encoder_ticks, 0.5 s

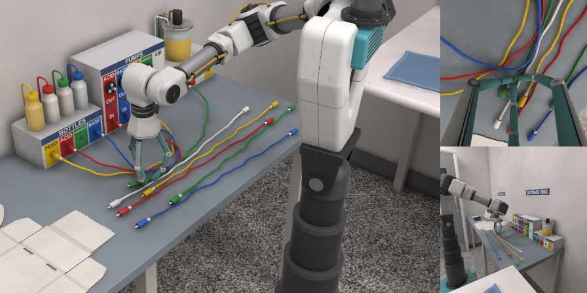R joints 62 28 -92 106 62 -83 -82, 487 -30 795, 0 -1 -100, -95 30 0, 13, tips 0 -9 200, 15 10 199, -9 6 200. Torso joints 428. Base. Camera -275 1092 1795, 37 -75 -55, -89 -46 3
2755,2368,999,3255,2748,1104,1115,13,0,-9,200,15,10,199,-9,6,200,428,0,0,2048

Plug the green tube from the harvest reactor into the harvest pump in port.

2769,2376,1010,3282,2761,1086,1125,0,0,1,198,14,8,198,-1,0,198,427,0,0,2048
